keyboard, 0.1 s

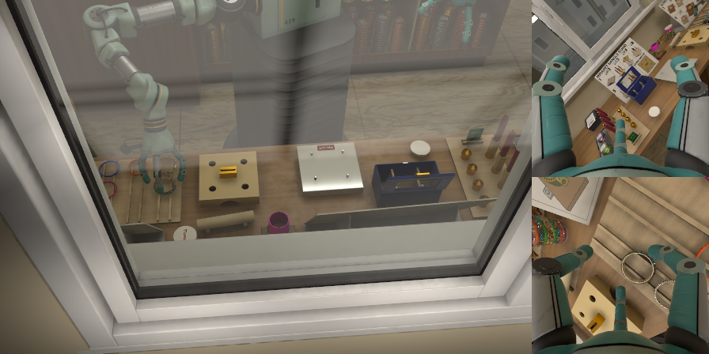R -310 1232 970, 3 88 -48, -6 48 87, 87, tips 0 -51 146, 44 26 146, -44 26 147. L 473 944 1295, -47 7 -88, -87 15 48, 142, tips 0 82 147, 71 -41 147, -71 -41 147. Base. Camera 1294, -2 78 62, 100 2 0

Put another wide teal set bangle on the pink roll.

R> d1 f6
